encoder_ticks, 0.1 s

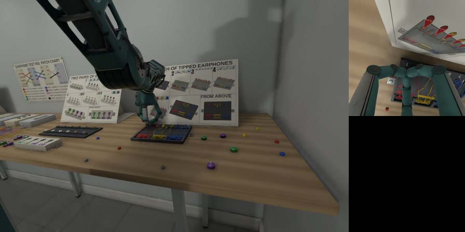R joints -67 36 58 37 -78 112, 224 507 20, 0 0 -100, 68 -73 0, 0, tips 0 -8 136, 7 4 136, -7 4 136. Torso joints 685. Base. Camera 195 -172 255, 20 93 -30, 97 -24 -10
1284,2460,2710,2466,1161,3319,0,0,-8,136,7,4,136,-7,4,136,685,0,0,2048

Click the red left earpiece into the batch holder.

1284,2460,2701,2468,1168,3314,0,0,-6,135,5,2,135,-5,3,135,685,0,0,2048
